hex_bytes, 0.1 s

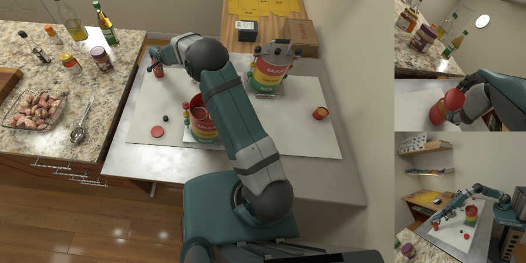R -206 663 744, -14 96 26, -44 -30 85, 54, tips 15 12 125, 24 81 126, 6 81 125. Base. Head -4 62. Camera 764, 0 88 47, 100 0 0

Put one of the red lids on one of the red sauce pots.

8027DB87E80080080097E800800800800800800800800800800800800800800
